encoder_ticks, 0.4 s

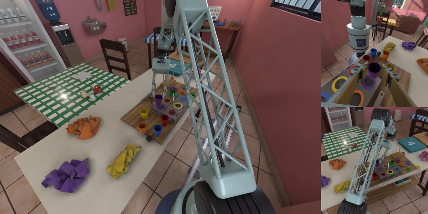R joints 12 50 84 13 97 10, 672 -59 173, -70 36 -62, 45 89 1, 50. Torso joints 67. Base. Head -22 44. Camera 56 179 700, 66 -27 -70, -38 -93 0
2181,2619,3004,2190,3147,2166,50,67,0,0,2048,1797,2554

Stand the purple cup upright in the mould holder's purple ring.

2191,2644,2986,2174,3143,2159,39,67,0,0,2048,1798,2554
